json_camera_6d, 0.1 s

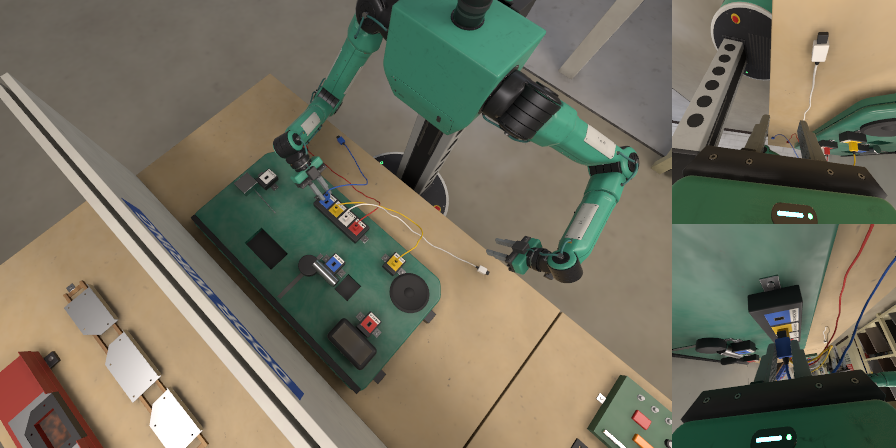R -39 -103 1107, 54 70 46, 70 -68 22, 21. L 520 76 1053, -48 -19 85, -69 68 -24, 42. Base. Camera 1145, 0 -33 -94
{"right": {"position": [-0.039, -0.103, 1.107], "rotation": [-0.469, -0.199, 0.860, 0.697, -0.681, 0.223], "gripper": 0.021}, "left": {"position": [0.520, 0.076, 1.053], "rotation": [0.532, 0.711, 0.460, -0.694, 0.677, -0.244], "gripper": 0.042}, "base": [0.000, 0.000, 0.000]}

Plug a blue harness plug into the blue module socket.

{"right": {"position": [-0.040, -0.098, 1.122], "rotation": [-0.470, -0.199, 0.860, 0.698, -0.680, 0.224], "gripper": 0.000}, "left": {"position": [0.520, 0.076, 1.053], "rotation": [0.532, 0.711, 0.460, -0.694, 0.677, -0.244], "gripper": 0.042}, "base": [0.000, 0.000, 0.000]}
